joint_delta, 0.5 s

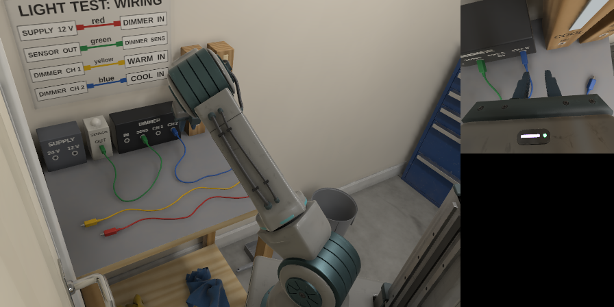R joints 26 47 -43 89 53 37 -35, 448 -533 945, 23 -34 -91, -83 -56 0, 28. Torso joints 522. Base. Camera 183 407 1616, 10 -78 -62, -98 -19 8

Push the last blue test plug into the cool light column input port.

R550492456573528475535500 T499 B500500500
